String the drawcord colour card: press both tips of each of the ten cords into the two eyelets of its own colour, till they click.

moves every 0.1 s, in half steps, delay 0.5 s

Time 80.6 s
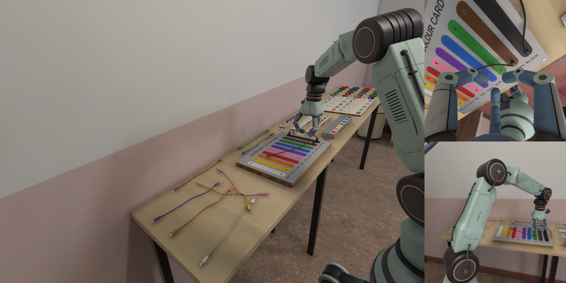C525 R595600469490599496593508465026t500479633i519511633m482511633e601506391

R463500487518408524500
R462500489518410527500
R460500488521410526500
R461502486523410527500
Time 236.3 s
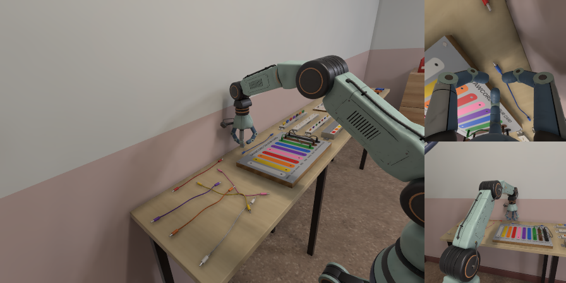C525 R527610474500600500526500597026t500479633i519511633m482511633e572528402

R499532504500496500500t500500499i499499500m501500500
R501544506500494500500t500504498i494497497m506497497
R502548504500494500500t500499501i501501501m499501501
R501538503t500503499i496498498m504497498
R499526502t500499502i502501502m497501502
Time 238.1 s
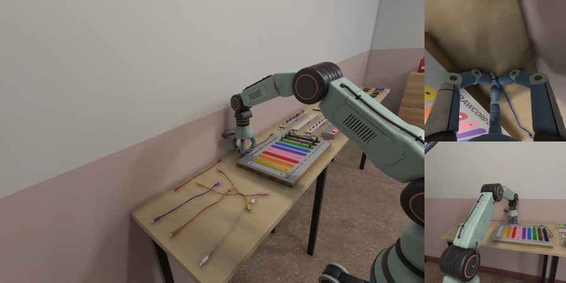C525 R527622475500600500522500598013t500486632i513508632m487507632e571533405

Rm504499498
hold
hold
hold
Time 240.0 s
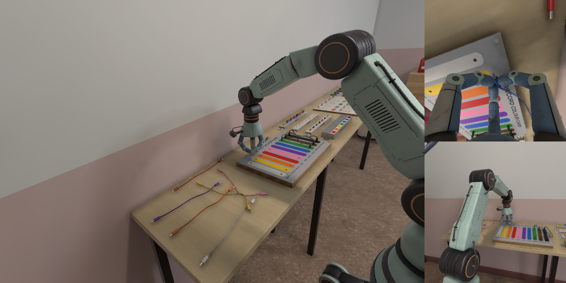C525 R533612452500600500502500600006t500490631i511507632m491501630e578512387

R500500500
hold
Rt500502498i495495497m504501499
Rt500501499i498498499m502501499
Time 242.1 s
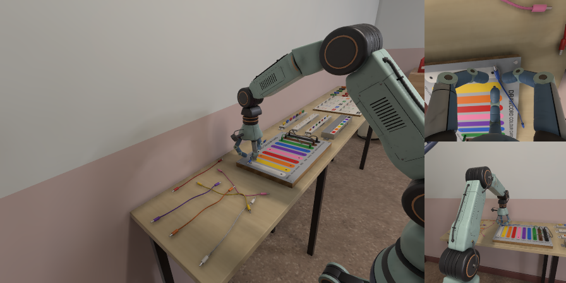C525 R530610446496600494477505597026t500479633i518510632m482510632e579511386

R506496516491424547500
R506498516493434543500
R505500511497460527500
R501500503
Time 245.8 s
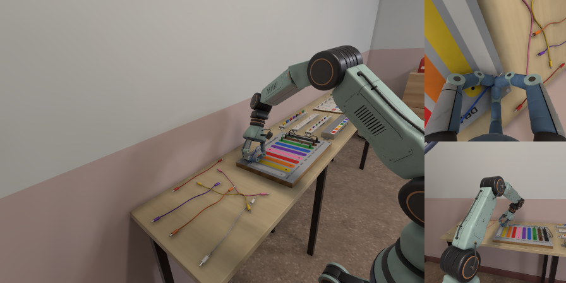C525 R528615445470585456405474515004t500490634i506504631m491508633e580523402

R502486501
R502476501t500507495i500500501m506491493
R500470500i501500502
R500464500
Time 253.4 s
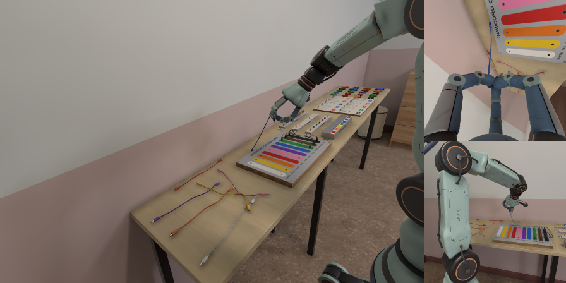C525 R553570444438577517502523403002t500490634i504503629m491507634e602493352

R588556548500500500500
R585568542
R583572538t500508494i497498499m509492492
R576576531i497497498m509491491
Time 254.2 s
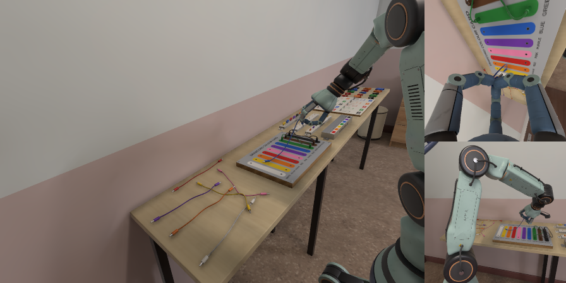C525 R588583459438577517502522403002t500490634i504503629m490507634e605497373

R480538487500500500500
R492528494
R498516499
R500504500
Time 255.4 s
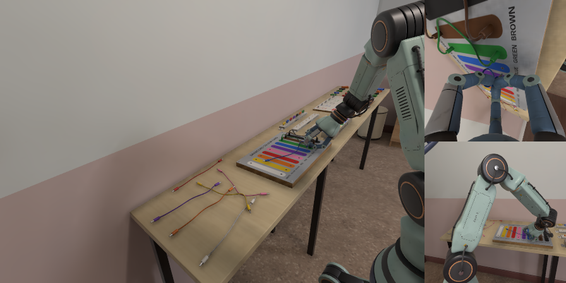C525 R593609459439577517501523403002t500490634i504503630m490507634e609503387

hold
hold
hold
hold
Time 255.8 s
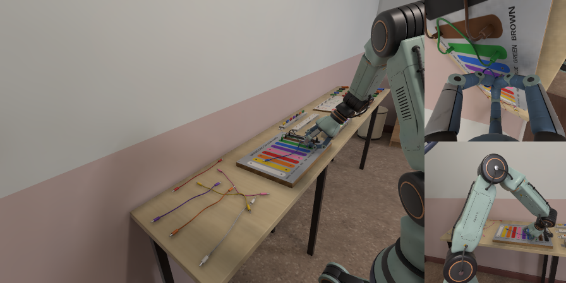C525 R593609459439577517501523403002t500490634i504503630m490507634e609503387

hold
hold
hold
hold
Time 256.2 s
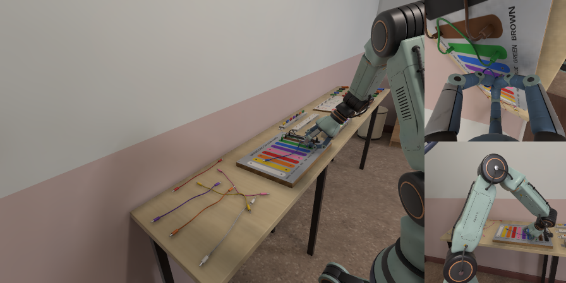C525 R593609460439577517501523403002t500490634i504503630m490507634e609503387

hold
hold
hold
hold
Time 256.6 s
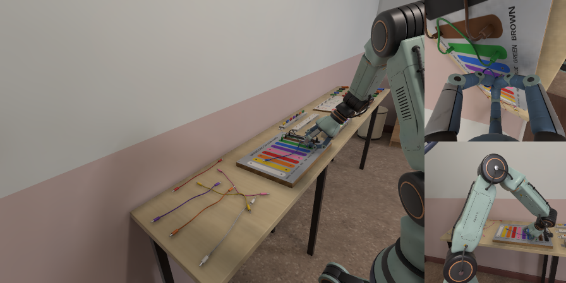C525 R593609460439577517501523403002t500490634i504503630m490507634e609503387

hold
hold
hold
hold
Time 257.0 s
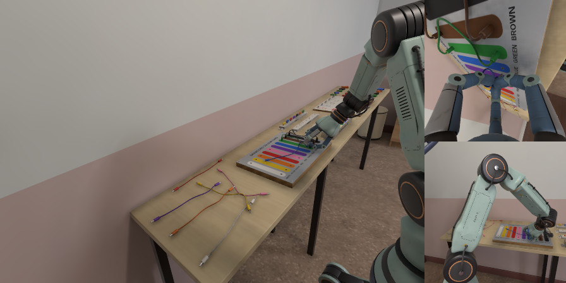C525 R593609459439577517501523403002t500490634i504503630m490507634e609503387

hold
hold
hold
hold
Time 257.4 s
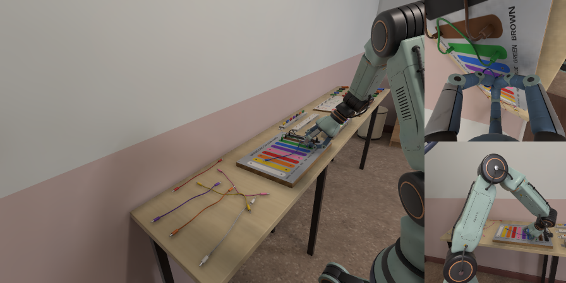C525 R593609459439577517501523403002t500490634i504503630m490507634e609503387

hold
hold
hold
hold
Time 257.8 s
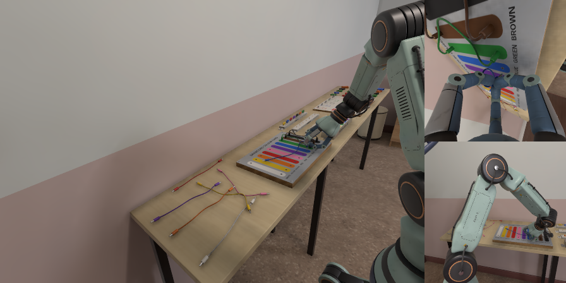C525 R593609460439577517501523403002t500490634i504503630m490507634e609503387

hold
hold
hold
hold
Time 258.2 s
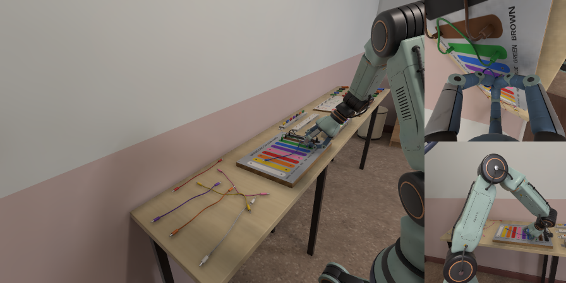C525 R593609460439577517501523403002t500490634i504503630m490507634e609503387

hold
hold
Rm508493493
hold
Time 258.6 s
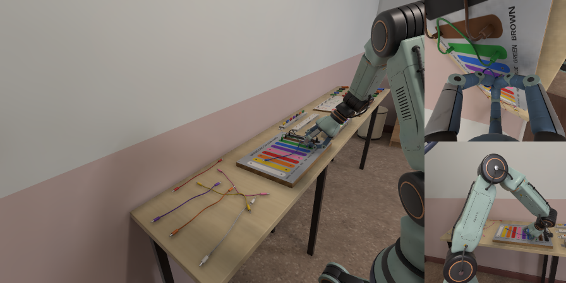C525 R593609460439577517501523403002t500490634i504503630m490507634e609503387

hold
hold
hold
hold
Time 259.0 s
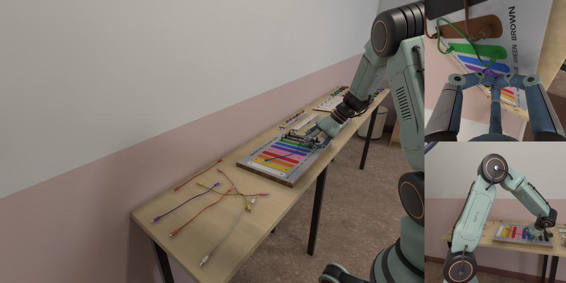C525 R593609460439577517501523403002t500490634i504503630m490507634e609503387

hold
R498508496508500491500
R496516495516500487500
R496516495512500489500
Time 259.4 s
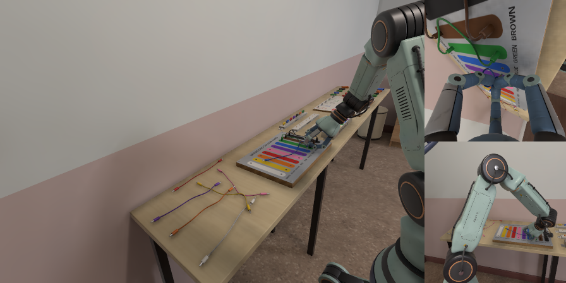C525 R593609460439577517501523403002t500490634i504503630m490507634e609503387

R498512499
hold
R500504500
Rt500508494i498497499m509494492
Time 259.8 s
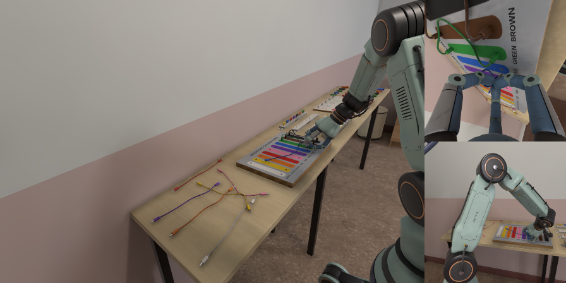C525 R593610459442579520502527404002t500490634i504503630m490507634e608503386

R500502500i497497498m510493491
Rt500509493i496496498m511493491
hold
hold
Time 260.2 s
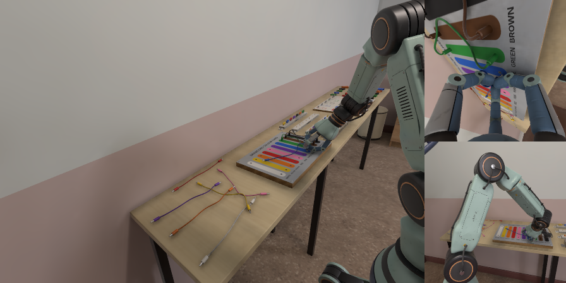C525 R593612459444580523503530405002t500490634i504503630m490507634e607502385

Ri497496498
hold
hold
hold
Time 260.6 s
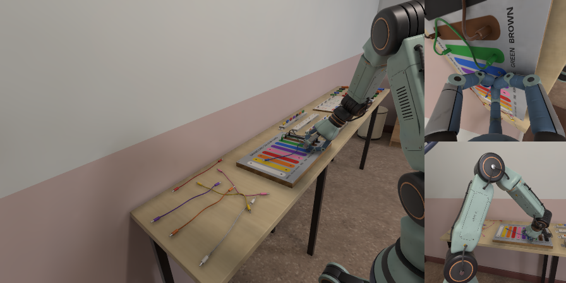C525 R593612459444580523503530405002t500490634i504503629m490507634e607502385

hold
R500498500
R499496502
R496498507499500497500t500508494i497497498m510493492
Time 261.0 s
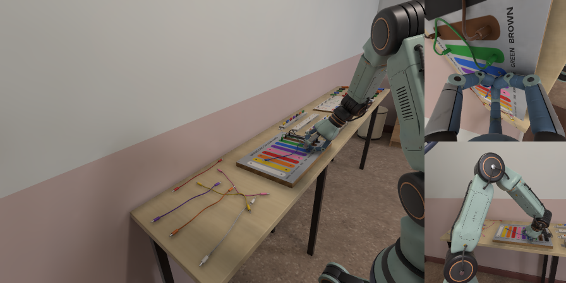C525 R593612459444580523503530405002t500490634i504503629m490507634e607502385

R492500512500500493500t500507495i498498499m508494493
R493502510
R498502503
R500504500
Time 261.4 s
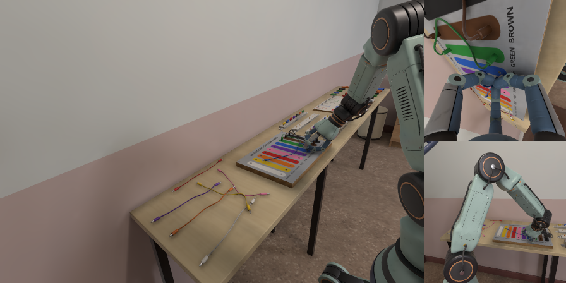C525 R593612459444580523503530405002t500490634i504503629m490507634e607502385

R500506500
hold
hold
hold
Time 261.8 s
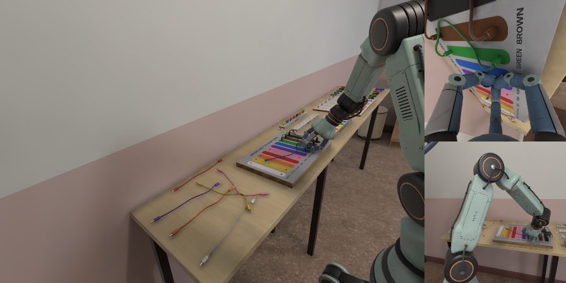C525 R592612461447582523504529405002t500490634i504503629m490507634e606502385

hold
hold
hold
hold
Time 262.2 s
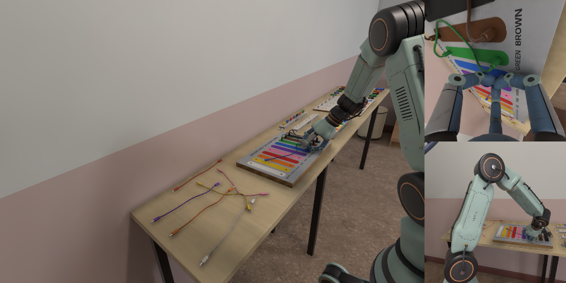C525 R592613461447582523504529405002t500490634i504503629m490507634e606502385

hold
hold
R504498498
R508498496
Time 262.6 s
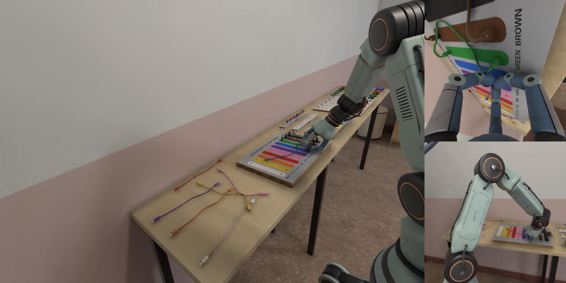C525 R592613461447582523504529405002t500490634i504503629m490507634e606502385

R509498497
R509498497
R509500497
R508500498t500508494i497497498m509493492
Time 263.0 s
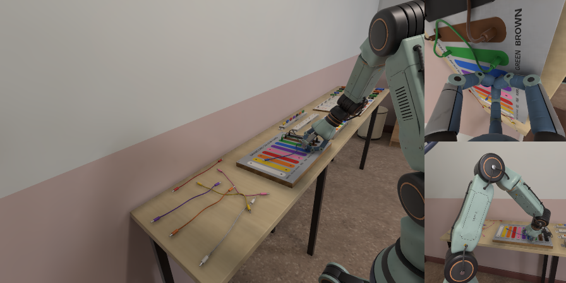C525 R592613461447582523504529405002t500490634i504503629m490507634e606502385

R506502499i496497497m510493491
R503504499498500499500t500509493m511492490
R500504500498500496500
R498504499497500493500
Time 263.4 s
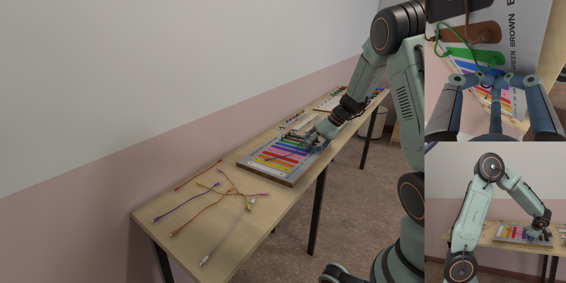C525 R594612460447582523504530405002t500490634i504503630m490507634e607502385

R498502499497500493500
R498502499497498493500i495496496m511492491
R500502500497500493500
R502502501497500493500
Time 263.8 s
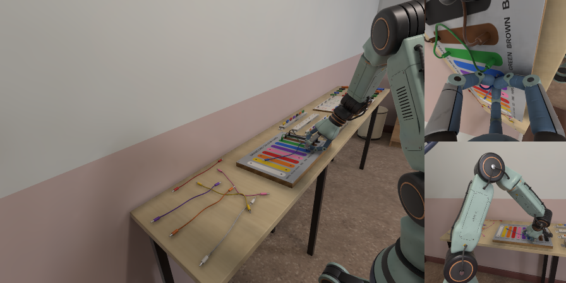C525 R595613460448582522504529404002t500490634i504503630m490508634e607502385

R502502501499500494500
R503504499498500496500
hold
R500502500499500497500
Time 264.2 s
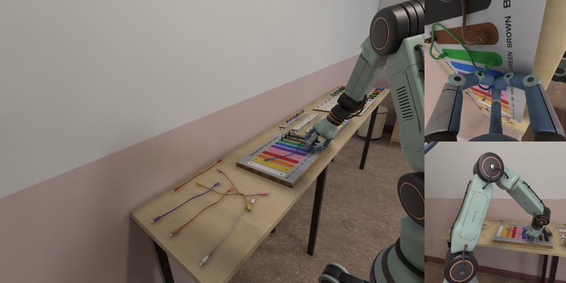C525 R594613460451585520506527404002t500490634i504503630m490508634e606502384

hold
hold
Rt500509494i496497497m510492492
Ri495496496m510491491
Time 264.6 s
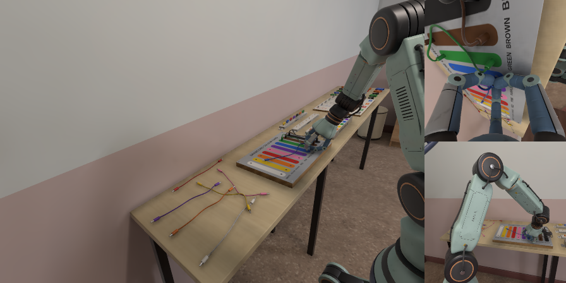C525 R595613460454587519507525403002t500490634i504503630m490508634e606502384

hold
Rt500508494i496497497m509492492
Rt500507495i498498498m508493493
hold
Ri498498499m507493494
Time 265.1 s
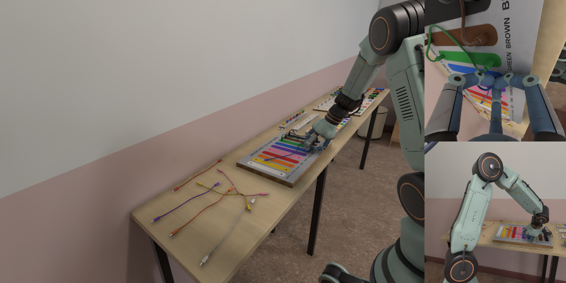C525 R595613460455587519507525403002t500490634i504503630m491508634e606502384

Rt500502496i502500500m503495495
Rt500495498i508504502m497499497
Rt500492500i512506503m494501499
Rt500492500m494502500
Ri508504502m495502500
Rt500499499i507504502m498501500
Ri507504503
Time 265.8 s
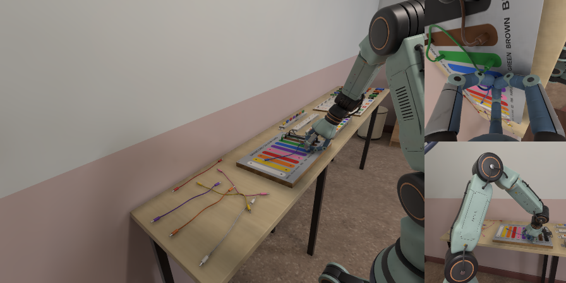C525 R595613460455587519507525403002t500490634i504503630m490508634e606502384

R500502500498498496500i507504503
R497500501492492480500
R493496503488486463500i506503503
R491494503487484458500i502501501
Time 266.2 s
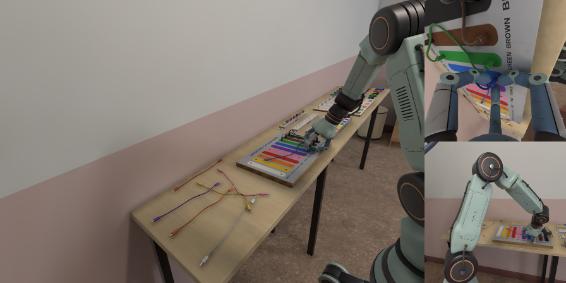C525 R595613460455587519507525403018t500481633i512507631m485509633e605502384

R492492504485484457500i498499500
R493494503485486457500i497498499
R493494503489488462500
R496496502494492477500
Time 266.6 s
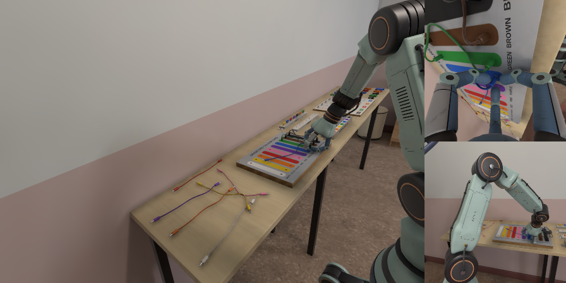C525 R595613459461591516511522403022t500482632i517510632m484510632e605502383

hold
hold
hold
R503500499t500504500i495498500m504497500
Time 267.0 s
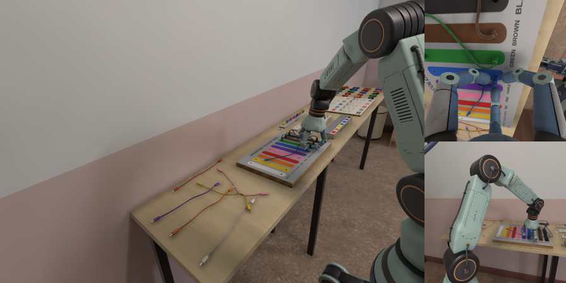C525 R594612460490599502526505404022t500482632i518510633m484510632e600503385

R504500501
Rt500504501i495498500m504497500
Rt500504501i495497500m504498500
Rt500504500i496497500m504498500
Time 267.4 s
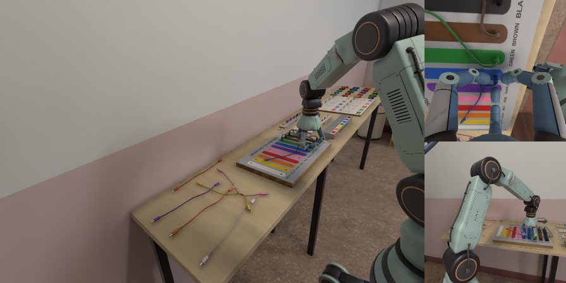C525 R593612460500600499530499405021t500482632i516509633m484510632e598504386

R499502497t500505500i496497500m504498500
R499504497t500505500i495497500m499500500
R498506499t500500499i499499499m501500499
R498510499t500504497i494497495m506496496
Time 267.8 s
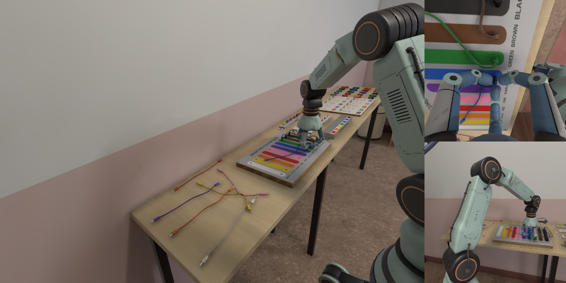C525 R594612460500600500530499405010t500487633i511507633m488506633e598504386

R501512498i495496496
R501512498500500500500
R500514500i494496496m506496497
R500514500m507496496
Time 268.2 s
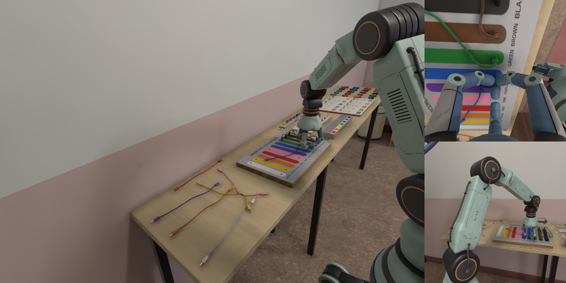C525 R594612460500600500530500405004t500491633i508505634m490506633e598504386

R500516500t500505497i493496495m508496496
R499518497
R499520497t500506497i491495495m509495495
Rt500507497i490494494m510494494
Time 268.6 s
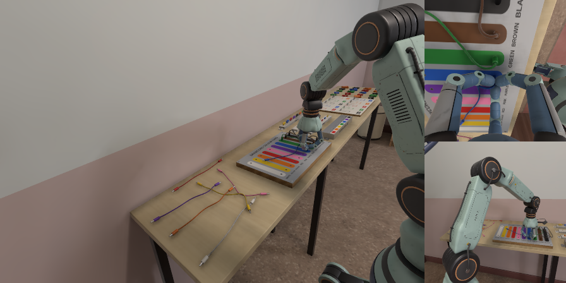C525 R594613460500600500530500405004t500490632i508504632m491505632e598504386

hold
Rt500508496i489494493m511493493
hold
R500512500t500509495i488493492m512493492
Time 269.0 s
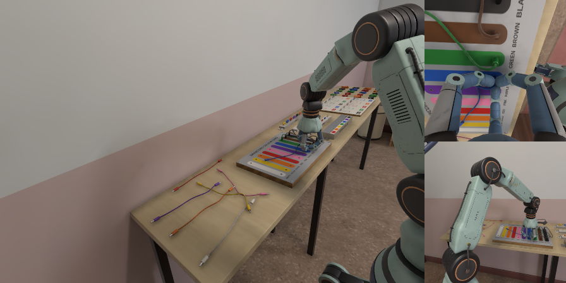C525 R594614460500600500530500405004t500490631i508504632m491505632e598504386

R500506500t500504497i493496495m507496495
R500500500t500496500i503502499m498501499
R500496500t500490501i509506501m492504501
R500494500t500490501i510506501m491505501
R500492500
R500488500
R498476499
R497464498500496500500
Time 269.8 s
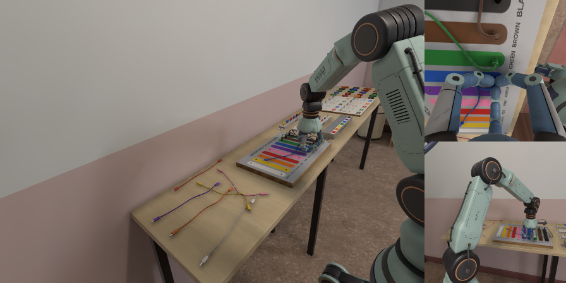C525 R594614459500600500530500405005t500489631i508504631m491506631e598505386

R486456496499472504500
R474454492499444509500t500501500
R466464490499424512500
R463478487502412516500
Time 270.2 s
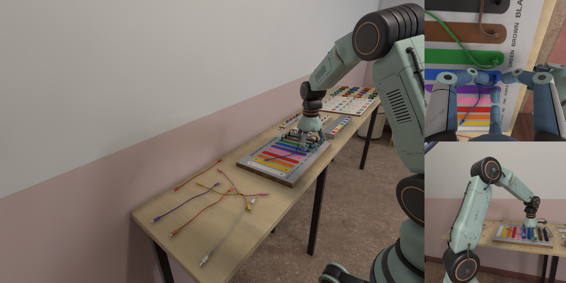C525 R594612460500600500530500405025t500479632i518510632m482510632e598504386

R464490488503408517500
R464496488507404519500
R466500490508406520500
R468500491511406519500
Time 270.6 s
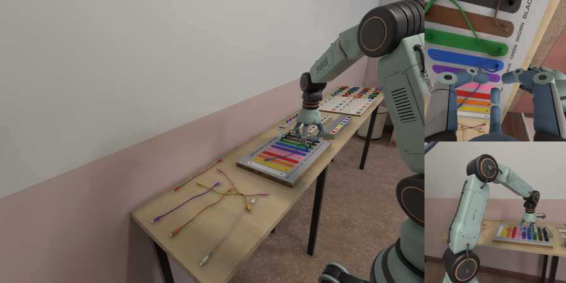C525 R591603458497600499549501413026t500479632i518510632m482511632e598502381

R469500489516406520500
R469500489517406521500
R469500489520408520500
R468502491522410522500
